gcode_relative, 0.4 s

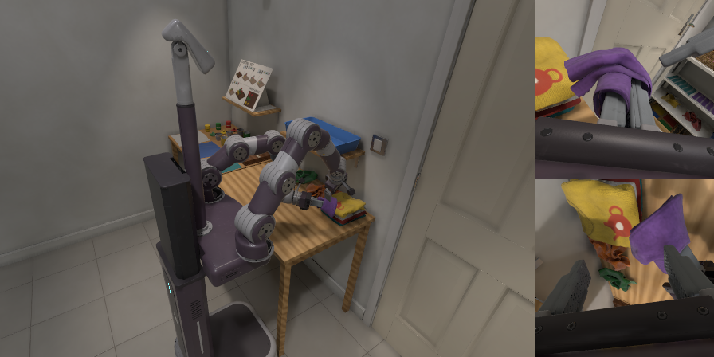R 559 -67 238, 44 34 -83, -86 -9 -50, 89. L 532 -47 161, 68 -73 -7, -70 -68 23, 8. Base. Camera -328 -836 951, 48 72 -50, 84 -55 2

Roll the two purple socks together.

T1 G91 G1 X-10.8 Y-12.4 Z-5.3 A-4.4 B-5.2 C11.5 S92.2
T2 G91 G1 X0.0 Y0.0 Z0.0 A0.0 B0.0 C0.0 S0.4
